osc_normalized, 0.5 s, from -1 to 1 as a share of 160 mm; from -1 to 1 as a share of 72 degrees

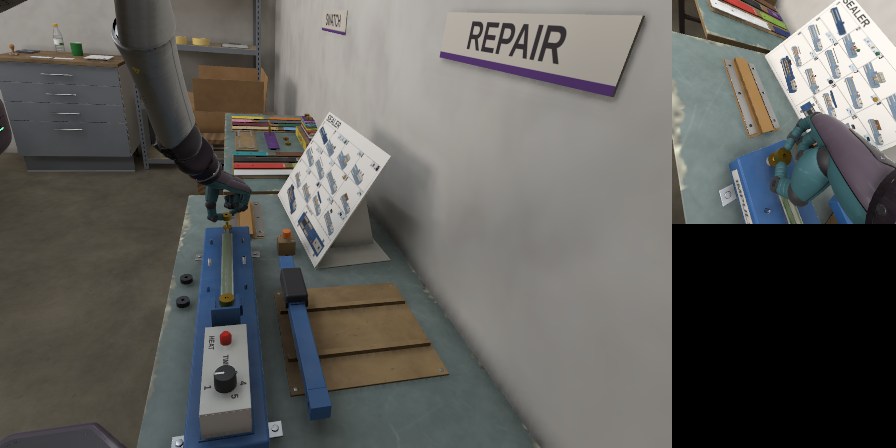R 485 221 87, 0 -1 -100, 76 65 -1, 10, tips 18 29 107, 18 63 108, 7 45 63, -10 43 56, -22 41 51. Base. Camera 497 -621 511, 25 86 -45, 97 -24 8

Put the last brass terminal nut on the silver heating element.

[0.005, -0.005, -0.020, 0.000, 0.000, 0.000, 1.00, 0.000, 0.000, 0.000, 0.000, 0.000, 0.000, 0.000, 0.000, 0.000, 0.000, 0.000, 0.000, 0.000, 0.000, 0.000, 0.000, 0.000, 0.000]
